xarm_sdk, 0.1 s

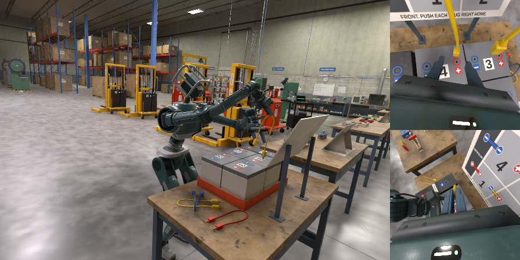R 632 1 516, 38 61 -70, 85 -53 0, 6. L 591 30 328, 54 -33 -77, -54 -84 -2, 50. Base. Camera 951 -1307 665, -53 82 -22, 83 55 7
right.set_servo_cartesian([632.0, 0.8, 515.8, -179.9, -46.0, 57.8])
right.set_gripper_position(47)
left.set_servo_cartesian([591.3, 29.9, 328.0, -178.6, -39.6, -33.9])
left.set_gripper_position(389)
base.move(0.0, 0.0, 0.0)

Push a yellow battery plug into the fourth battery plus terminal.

right.set_servo_cartesian([631.8, 0.8, 516.0, -180.0, -45.9, 57.8])
right.set_gripper_position(0)
left.set_servo_cartesian([591.1, 29.8, 328.1, -178.6, -39.6, -33.9])
base.move(0.0, -0.1, 0.0)
